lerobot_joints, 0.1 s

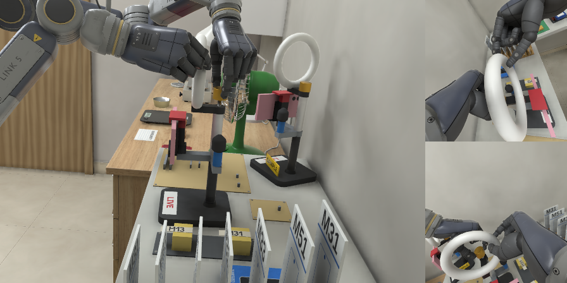R joints 11 49 -43 107 8 -70 87, 582 28 331, 46 73 -50, 89 -41 22, 8, tips 16 30 124, 15 61 125, 7 45 63, -10 43 56, -22 42 51. L joints 26 87 -60 60 90 -82 -23, 614 101 275, -6 -4 -100, -56 83 0, 12, tips 15 -28 124, 15 -66 125, 6 -45 62, -10 -43 56, -22 -42 50. Torso joints 585. Camera 734 -658 453, -15 92 -35, 98 20 9
{"right_j1.pos": 10.6, "right_j2.pos": 48.8, "right_j3.pos": -42.7, "right_j4.pos": 106.6, "right_j5.pos": 8.4, "right_j6.pos": -70.1, "right_j7.pos": 87.3, "right_grip.pos": 8, "right_thumb_x.pos": 15.6, "right_thumb_y.pos": 30.4, "right_thumb_z.pos": 124.2, "right_index_x.pos": 15.4, "right_index_y.pos": 61.3, "right_index_z.pos": 125.4, "right_middle_x.pos": 6.9, "right_middle_y.pos": 45.3, "right_middle_z.pos": 62.8, "right_ring_x.pos": -10.1, "right_ring_y.pos": 43.2, "right_ring_z.pos": 55.7, "right_little_x.pos": -21.9, "right_little_y.pos": 41.6, "right_little_z.pos": 51.1, "left_j1.pos": 26.0, "left_j2.pos": 86.7, "left_j3.pos": -59.7, "left_j4.pos": 59.7, "left_j5.pos": 89.6, "left_j6.pos": -81.8, "left_j7.pos": -23.5, "left_grip.pos": 13, "left_thumb_x.pos": 14.9, "left_thumb_y.pos": -27.9, "left_thumb_z.pos": 124.1, "left_index_x.pos": 15.1, "left_index_y.pos": -65.6, "left_index_z.pos": 125.2, "left_middle_x.pos": 6.4, "left_middle_y.pos": -45.2, "left_middle_z.pos": 62.3, "left_ring_x.pos": -10.0, "left_ring_y.pos": -43.4, "left_ring_z.pos": 55.7, "left_little_x.pos": -22.0, "left_little_y.pos": -42.1, "left_little_z.pos": 50.5, "t1.pos": 584.8}

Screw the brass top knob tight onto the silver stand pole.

{"right_j1.pos": 10.6, "right_j2.pos": 48.8, "right_j3.pos": -42.7, "right_j4.pos": 106.6, "right_j5.pos": 8.3, "right_j6.pos": -70.1, "right_j7.pos": 87.4, "right_grip.pos": 0, "right_thumb_x.pos": 17.4, "right_thumb_y.pos": 42.9, "right_thumb_z.pos": 120.8, "right_index_x.pos": 17.4, "right_index_y.pos": 49.0, "right_index_z.pos": 121.5, "right_middle_x.pos": 6.9, "right_middle_y.pos": 45.3, "right_middle_z.pos": 62.7, "right_ring_x.pos": -10.2, "right_ring_y.pos": 43.5, "right_ring_z.pos": 55.4, "right_little_x.pos": -21.4, "right_little_y.pos": 41.2, "right_little_z.pos": 50.8, "left_j1.pos": 26.3, "left_j2.pos": 86.1, "left_j3.pos": -59.8, "left_j4.pos": 60.1, "left_j5.pos": 89.3, "left_j6.pos": -81.5, "left_j7.pos": -23.6, "left_grip.pos": 0, "left_thumb_x.pos": 16.1, "left_thumb_y.pos": -42.9, "left_thumb_z.pos": 120.0, "left_index_x.pos": 17.3, "left_index_y.pos": -51.0, "left_index_z.pos": 121.1, "left_middle_x.pos": 6.4, "left_middle_y.pos": -44.4, "left_middle_z.pos": 62.9, "left_ring_x.pos": -10.3, "left_ring_y.pos": -42.8, "left_ring_z.pos": 55.9, "left_little_x.pos": -21.5, "left_little_y.pos": -41.7, "left_little_z.pos": 50.8, "t1.pos": 584.8}
